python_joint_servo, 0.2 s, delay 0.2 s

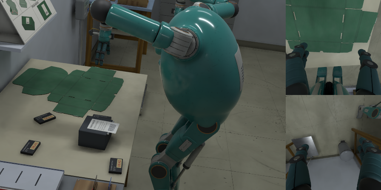R joints -45 64 67 114 89 -96 -99, 171 -599 164, 1 1 -100, -1 100 1, 126, tips 0 -75 146, 12 74 147, -12 74 147. L joints 122 37 -95 99 -76 72 -6, 439 -18 158, 0 0 -100, 0 -100 0, 126, tips 0 75 145, 12 -74 147, -12 -74 147. Torso joints 433. Base. Camera -104 1819 972, 15 -87 -46, -97 -23 11
right.servo_j([-0.784, 1.116, 1.162, 1.995, 1.557, -1.678, -1.735])
right.gripper.move(0.126)
right.move_thumb(0.000, -0.075, 0.146)
right.move_index(0.012, 0.074, 0.147)
right.move_middle(-0.012, 0.074, 0.147)
left.servo_j([2.138, 0.642, -1.660, 1.721, -1.318, 1.248, -0.112])
left.gripper.move(0.126)
left.move_thumb(0.000, 0.075, 0.145)
left.move_index(0.012, -0.074, 0.147)
left.move_middle(-0.012, -0.074, 0.147)
torso.move(0.433)
base.move(0.000, 0.000, 0.000)

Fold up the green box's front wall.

right.servo_j([-0.678, 1.118, 1.081, 2.005, 1.566, -1.659, -1.759])
left.servo_j([2.139, 0.643, -1.660, 1.723, -1.318, 1.248, -0.111])
